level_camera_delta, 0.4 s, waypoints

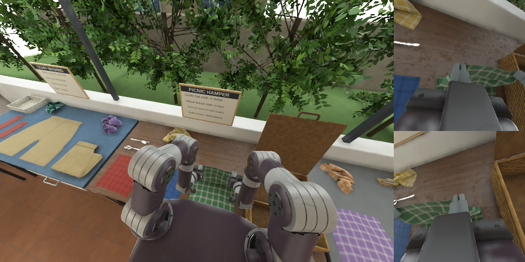R 234 799 348, 6 57 82, 97 16 -18, 3. L 25 800 395, 41 57 71, 91 -21 -36, 3. Base. Head 15 48. Camera 953, 0 74 67, 100 0 0

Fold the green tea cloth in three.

R511480542502498502503 L512480541499501496503 B500500500
